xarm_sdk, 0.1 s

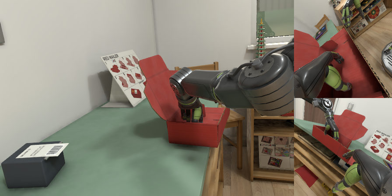R 294 -202 806, 23 36 -91, 90 26 34, 96, tips 15 -12 123, 24 104 125, 7 106 125, -10 40 66, -22 39 60. L 466 7 796, 0 0 -100, -2 100 0, 77, tips 15 0 124, 23 -93 125, 6 -91 124, -10 -40 66, -21 -39 60. Base. Camera 327 802 1132, 35 -90 -25, -94 -34 -10
right.set_servo_cartesian([294.1, -202.4, 806.1, 159.7, -15.1, 111.7])
right.set_gripper_position(850)
right.move_thumb(14.9, -12.0, 123.0)
right.move_index(23.8, 104.1, 124.9)
right.move_middle(6.8, 106.3, 124.9)
right.move_ring(-10.1, 40.2, 66.1)
right.move_little(-21.6, 39.1, 60.0)
left.set_servo_cartesian([465.7, 7.0, 796.3, -179.9, 0.1, -178.6])
left.set_gripper_position(680)
left.move_thumb(15.0, -0.5, 124.2)
left.move_index(23.3, -93.2, 125.2)
left.move_middle(6.3, -91.2, 124.1)
left.move_ring(-9.5, -40.2, 65.8)
left.move_little(-21.4, -39.3, 59.8)
base.move(0.0, 0.0, 0.0)

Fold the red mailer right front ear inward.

right.set_servo_cartesian([338.2, -203.5, 811.4, 165.2, -15.5, 110.2])
right.move_index(23.9, 105.7, 124.2)
right.move_middle(6.8, 106.2, 124.9)
right.move_ring(-10.3, 40.2, 65.9)
right.move_little(-21.4, 39.2, 60.0)
left.set_servo_cartesian([463.5, 9.6, 784.4, -181.7, -0.5, -178.7])
left.set_gripper_position(701)
left.move_thumb(15.1, -0.8, 124.2)
left.move_index(24.2, -93.0, 125.3)
left.move_middle(6.3, -96.2, 126.1)
left.move_ring(-9.8, -40.2, 66.1)
left.move_little(-20.9, -39.4, 59.1)
base.move(0.0, -0.1, 0.0)
